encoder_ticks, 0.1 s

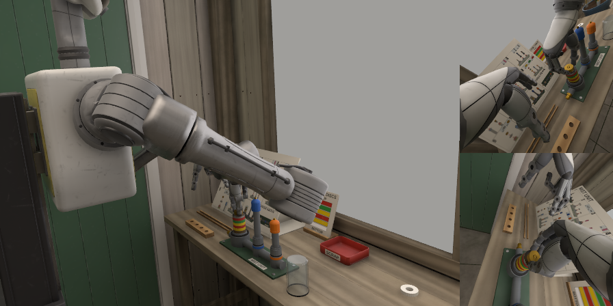R joints 53 24 -74 109 39 -61 29, 518 115 130, 1 -2 -100, 41 91 -1, 22, tips 15 31 134, 26 69 135, 7 69 135, -11 44 66. L joints 5 37 -11 136 39 -83 10, 502 270 183, 4 -3 -100, -86 50 -5, 104, tips 9 10 133, 26 -112 135, 6 -113 135, -11 -43 71. Torso joints 797. Base. Camera -111 -901 585, 50 84 -21, 85 -53 -7
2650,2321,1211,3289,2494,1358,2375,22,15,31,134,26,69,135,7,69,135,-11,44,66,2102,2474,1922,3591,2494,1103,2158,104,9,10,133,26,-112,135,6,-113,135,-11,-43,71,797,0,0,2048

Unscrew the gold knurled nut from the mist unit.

2763,2351,1166,3226,2835,1489,1975,7,17,50,129,24,61,133,7,60,132,-11,45,63,2101,2474,1923,3592,2494,1102,2158,104,9,10,133,26,-112,135,6,-113,135,-10,-43,71,797,0,0,2048
